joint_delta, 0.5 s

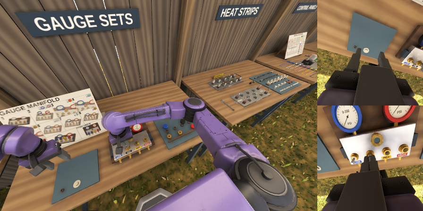R joints 79 16 94 100 -63 -113 119, 419 32 91, 0 0 -100, 3 -100 0, 7. L joints 128 72 50 121 68 99 -155, 427 305 143, 0 0 -100, 19 -98 0, 50. Torso joints 784. Base. Camera 124 -32 644, 64 -28 -72, -40 -92 0

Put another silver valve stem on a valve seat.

R491499494497485510493494 B500500500
